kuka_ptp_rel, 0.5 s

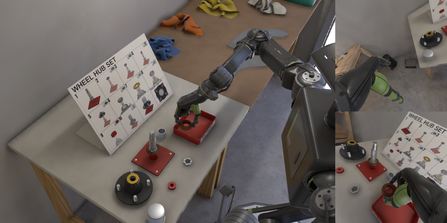R joints 83 65 -84 130 -123 64 -102, 439 -168 87, 1 30 -95, 100 -1 0, 26, tips 15 18 124, 15 73 126, 7 45 63, -10 42 56, -22 42 51. L joints 50 73 -11 122 78 -101 34, 400 361 224, 0 0 -100, -100 0 0, 96, tips 15 12 123, 21 -106 124, 4 -106 125, -13 -107 122, -28 -104 102. Torso joints 338. Base. Camera 388 635 989, 10 -68 -72, -99 -15 0

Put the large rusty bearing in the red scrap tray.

R: PTP_REL {A1 -3.68, A2 6.71, A3 -1.58, A4 2.06, A5 -0.80, A6 -6.89, A7 -5.56}
R: GRIP(10.8)
